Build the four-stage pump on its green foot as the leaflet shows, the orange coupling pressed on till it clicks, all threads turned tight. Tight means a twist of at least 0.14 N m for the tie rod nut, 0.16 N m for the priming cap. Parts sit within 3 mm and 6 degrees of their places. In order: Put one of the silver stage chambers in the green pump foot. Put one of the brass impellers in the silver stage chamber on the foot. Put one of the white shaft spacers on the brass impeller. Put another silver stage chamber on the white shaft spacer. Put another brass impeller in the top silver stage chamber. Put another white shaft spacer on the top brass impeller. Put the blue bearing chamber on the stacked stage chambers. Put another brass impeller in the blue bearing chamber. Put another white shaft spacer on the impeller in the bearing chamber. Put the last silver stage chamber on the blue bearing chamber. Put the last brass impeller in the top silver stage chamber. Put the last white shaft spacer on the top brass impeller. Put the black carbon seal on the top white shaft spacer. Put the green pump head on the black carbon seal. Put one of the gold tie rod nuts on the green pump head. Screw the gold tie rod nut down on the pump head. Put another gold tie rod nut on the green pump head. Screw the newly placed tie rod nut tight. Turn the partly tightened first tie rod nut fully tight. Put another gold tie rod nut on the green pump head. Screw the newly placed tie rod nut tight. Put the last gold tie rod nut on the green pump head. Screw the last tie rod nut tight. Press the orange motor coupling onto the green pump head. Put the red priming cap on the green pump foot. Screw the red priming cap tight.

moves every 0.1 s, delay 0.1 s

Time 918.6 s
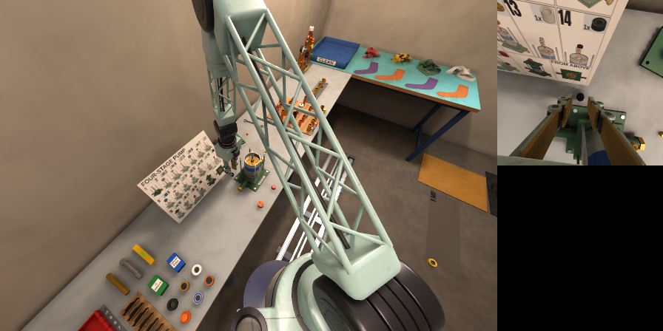C555 R478724397500600500554500584040e491525372 E498555

R500505500
R500511500
R500516501
R500517501
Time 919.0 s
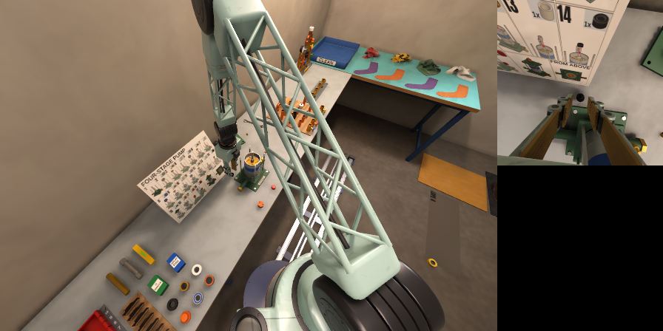C555 R478727397500600500554500584040e490529374 E498555

R500515500
R499511500
R500506500
R500502500
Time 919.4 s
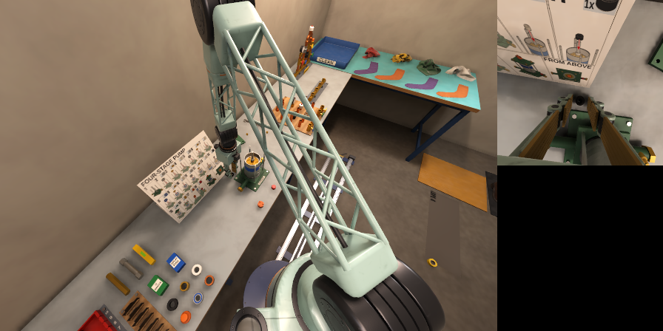C555 R478733397500600500554500584040e489533376 E498555

hold
hold
hold
R500500500500500500467
hold
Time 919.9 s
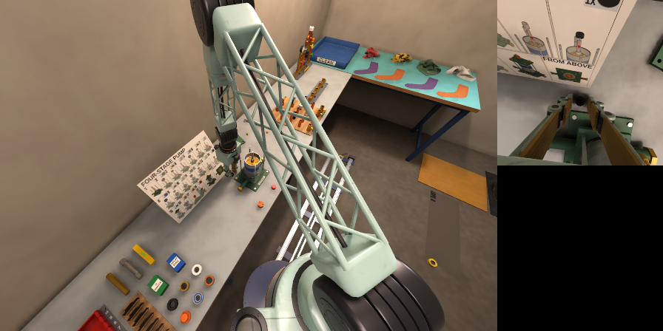C555 R478733397500600500554500584040e489533376 E498555

hold
hold
hold
hold
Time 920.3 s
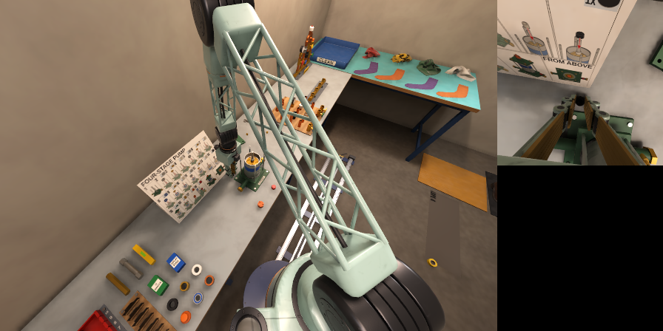C555 R478734397500600500554500584022e489533375 E498555

hold
hold
R500493500
R500485500
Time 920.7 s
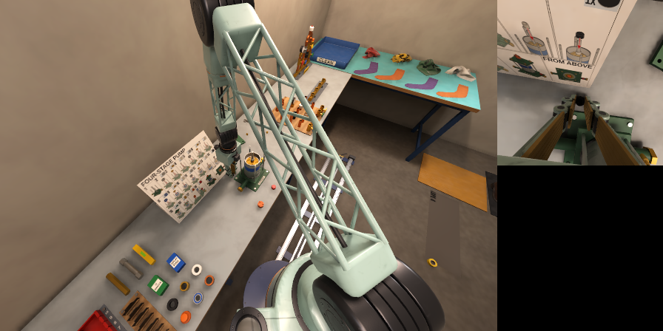C555 R478731397500600500554500584022e489532375 E498555

R501472500
R501461500
R503451499
R504447500
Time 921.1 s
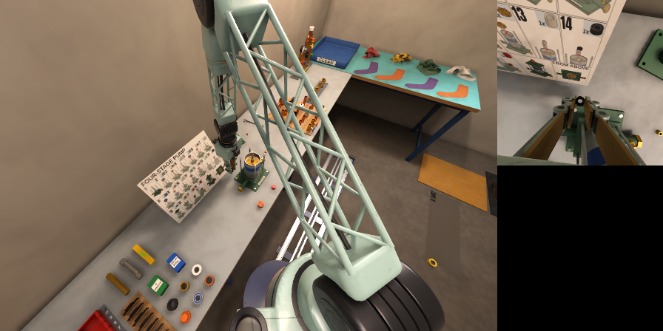C555 R479713397499600501554499584022e493518369 E498555

R506447500
R509447500
R512448499
R515448499
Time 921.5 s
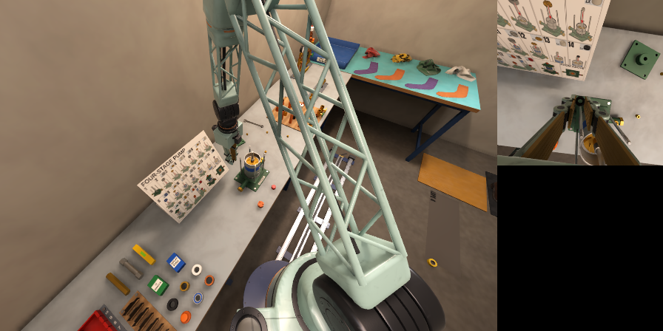C555 R483690397499600501554499584022e501498358 E498555

R519449499
R524452498
R531457498
R537464499
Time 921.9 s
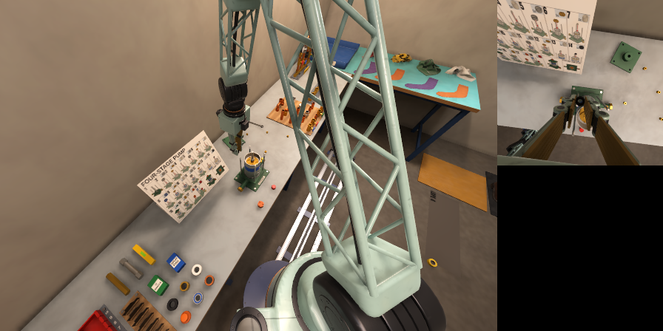C555 R495670396499600501554500584022e513481347 E498555

R541478498
R538494498
R527508499
R515516500
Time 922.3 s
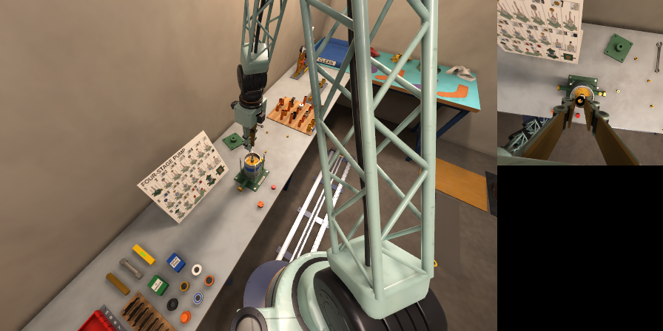C555 R508667395498600500554501584022e524477346 E498555

R506516500
R501513500
hold
R500502500
